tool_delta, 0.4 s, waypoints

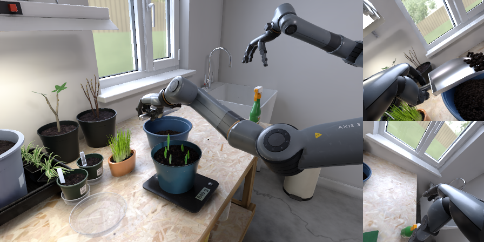R 344 153 1058, 0 100 0, -52 0 85, 96, tips 17 -13 122, 29 106 123, 6 107 125, -18 107 121. L -118 326 799, -24 93 28, 79 36 -49, 0, tips 17 -38 123, 24 -57 121, 6 -34 76, -14 -60 120. Camera 516, 0 40 92, 100 0 0

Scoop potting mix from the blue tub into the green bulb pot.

R500500500 L452536472499504492500t501494498i500504498m500499502r500502499
